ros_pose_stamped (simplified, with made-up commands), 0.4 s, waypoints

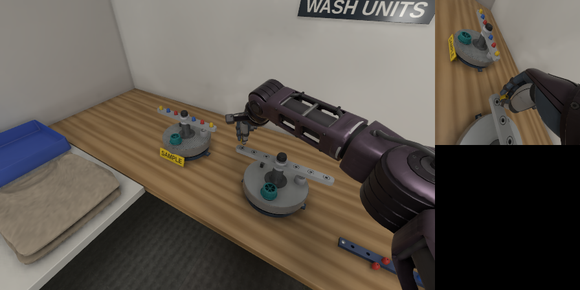R 563 223 180, -1 0 -100, 77 64 -1, 5, tips 12 31 104, 21 48 105, 5 50 105, -8 36 47, -18 35 43. Base. Camera 125 46 539, 66 40 -63, 52 -85 0
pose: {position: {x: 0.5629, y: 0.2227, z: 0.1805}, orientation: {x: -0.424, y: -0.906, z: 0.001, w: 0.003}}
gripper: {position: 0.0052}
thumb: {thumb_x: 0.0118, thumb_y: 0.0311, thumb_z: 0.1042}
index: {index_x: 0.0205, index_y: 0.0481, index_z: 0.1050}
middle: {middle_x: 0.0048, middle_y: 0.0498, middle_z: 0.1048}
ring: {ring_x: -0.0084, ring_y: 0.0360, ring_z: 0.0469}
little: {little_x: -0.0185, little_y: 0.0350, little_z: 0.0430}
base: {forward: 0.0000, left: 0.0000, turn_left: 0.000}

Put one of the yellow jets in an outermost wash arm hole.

pose: {position: {x: 0.5636, y: 0.2216, z: 0.1743}, orientation: {x: -0.423, y: -0.906, z: -0.002, w: 0.001}}
gripper: {position: 0.0000}
thumb: {thumb_x: 0.0138, thumb_y: 0.0421, thumb_z: 0.1002}
index: {index_x: 0.0185, index_y: 0.0416, index_z: 0.1020}
middle: {middle_x: 0.0048, middle_y: 0.0433, middle_z: 0.1018}
ring: {ring_x: -0.0079, ring_y: 0.0346, ring_z: 0.0480}
little: {little_x: -0.0178, little_y: 0.0340, little_z: 0.0430}
base: {forward: 0.0006, left: 0.0000, turn_left: 0.000}
